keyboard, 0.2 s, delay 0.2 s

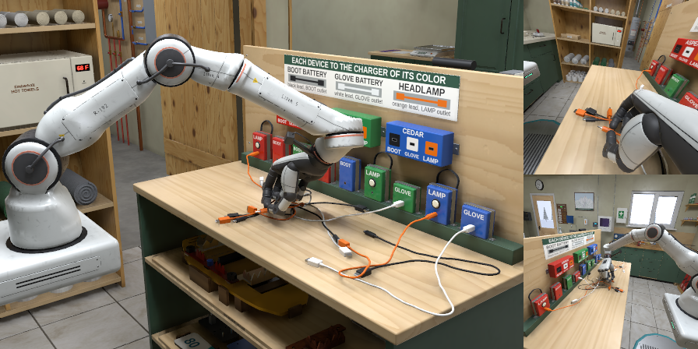R 6 545 1425, -42 90 -12, -33 -2 94, 0, tips 24 59 154, 25 85 156, 9 62 99, -14 58 88, -30 56 80. Base. Camera 570, -1 30 95, 100 2 0

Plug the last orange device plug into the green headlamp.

> d6 r4 w1 e8 thumb 0 2 -1 index 0 -1 0 middle 0 0 -1
